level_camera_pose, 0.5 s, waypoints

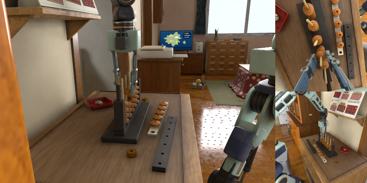R -42 189 718, 0 100 0, 99 0 -17, 32. Base. Camera 339, 0 27 96, 100 2 0
R490547429500600500599500483032 B500500500

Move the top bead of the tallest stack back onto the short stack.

R490554429500600501599501483043
